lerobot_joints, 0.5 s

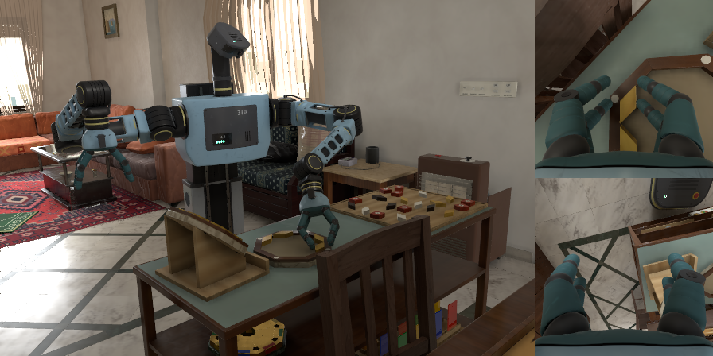R joints 130 98 -104 113 -85 116 106, 337 -465 1061, 0 0 -100, 0 100 0, 112, tips 19 -66 131, 19 66 131, -19 66 131, -19 -66 131. L joints 88 25 -107 90 -129 49 -42, 605 31 871, 58 -20 -79, -53 -83 -18, 34, tips 19 25 131, 19 -25 131, -19 -25 131, -19 27 131. Torso joints 674. Base. Camera 1605 -633 1342, -87 44 -24, 46 89 -4
{"right_j1.pos": 130.1, "right_j2.pos": 98.4, "right_j3.pos": -104.2, "right_j4.pos": 112.5, "right_j5.pos": -85.0, "right_j6.pos": 115.7, "right_j7.pos": 106.0, "right_grip.pos": 100, "right_thumb_x.pos": 18.6, "right_thumb_y.pos": -65.9, "right_thumb_z.pos": 131.1, "right_index_x.pos": 18.6, "right_index_y.pos": 65.8, "right_index_z.pos": 131.2, "right_middle_x.pos": -18.6, "right_middle_y.pos": 65.8, "right_middle_z.pos": 131.2, "right_ring_x.pos": -18.6, "right_ring_y.pos": -65.8, "right_ring_z.pos": 131.2, "left_j1.pos": 87.5, "left_j2.pos": 25.1, "left_j3.pos": -107.4, "left_j4.pos": 90.0, "left_j5.pos": -128.8, "left_j6.pos": 49.2, "left_j7.pos": -42.0, "left_grip.pos": 30, "left_thumb_x.pos": 18.6, "left_thumb_y.pos": 25.2, "left_thumb_z.pos": 130.7, "left_index_x.pos": 18.6, "left_index_y.pos": -24.9, "left_index_z.pos": 131.0, "left_middle_x.pos": -18.6, "left_middle_y.pos": -24.7, "left_middle_z.pos": 130.9, "left_ring_x.pos": -18.6, "left_ring_y.pos": 26.7, "left_ring_z.pos": 131.1, "t1.pos": 673.7, "forward.pos": 0.0, "left.pos": 0.0, "turn_left.pos": 0.0}

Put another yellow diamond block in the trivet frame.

{"right_j1.pos": 130.0, "right_j2.pos": 98.5, "right_j3.pos": -104.2, "right_j4.pos": 112.7, "right_j5.pos": -85.1, "right_j6.pos": 115.6, "right_j7.pos": 106.1, "right_grip.pos": 100, "right_thumb_x.pos": 18.6, "right_thumb_y.pos": -65.8, "right_thumb_z.pos": 131.2, "right_index_x.pos": 18.6, "right_index_y.pos": 65.7, "right_index_z.pos": 131.2, "right_middle_x.pos": -18.6, "right_middle_y.pos": 65.7, "right_middle_z.pos": 131.2, "right_ring_x.pos": -18.6, "right_ring_y.pos": -65.7, "right_ring_z.pos": 131.2, "left_j1.pos": 92.3, "left_j2.pos": 40.0, "left_j3.pos": -107.3, "left_j4.pos": 106.2, "left_j5.pos": -129.3, "left_j6.pos": 53.7, "left_j7.pos": -37.4, "left_grip.pos": 30, "left_thumb_x.pos": 18.6, "left_thumb_y.pos": 25.2, "left_thumb_z.pos": 130.6, "left_index_x.pos": 18.6, "left_index_y.pos": -25.0, "left_index_z.pos": 131.0, "left_middle_x.pos": -18.6, "left_middle_y.pos": -24.7, "left_middle_z.pos": 130.5, "left_ring_x.pos": -18.6, "left_ring_y.pos": 24.6, "left_ring_z.pos": 131.1, "t1.pos": 674.4, "forward.pos": 0.1, "left.pos": 0.0, "turn_left.pos": 0.0}
